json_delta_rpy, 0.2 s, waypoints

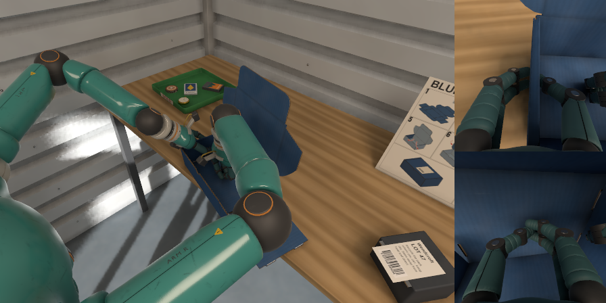R 604 2 818, 11 14 -98, 16 98 16, 0, tips 0 -1 143, 12 1 144, -12 3 146. L 640 117 835, 71 -15 -69, -22 -98 -1, 4, tips 0 15 143, 12 -6 145, -12 -6 145. Base. Camera 198 -435 1424, 52 55 -65, 73 -69 0

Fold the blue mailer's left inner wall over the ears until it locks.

{"right": {"position": {"x": -0.4, "y": -1.8, "z": -10.6}, "rotation": {"roll": -0.5, "pitch": 0.4, "yaw": 0.2}, "thumb": {"thumb_x": 0.0, "thumb_y": 9.2, "thumb_z": -4.2}, "index": {"index_x": 0.0, "index_y": -7.4, "index_z": -2.5}, "middle": {"middle_x": 0.0, "middle_y": -10.0, "middle_z": -4.7}}, "left": {"position": {"x": 2.8, "y": -1.7, "z": -10.9}, "rotation": {"roll": -0.4, "pitch": -1.0, "yaw": 0.0}, "grip": 0.00, "thumb": {"thumb_x": 0.0, "thumb_y": -9.8, "thumb_z": -3.9}, "index": {"index_x": 0.0, "index_y": 9.1, "index_z": -3.9}, "middle": {"middle_x": 0.0, "middle_y": 9.1, "middle_z": -3.9}}}
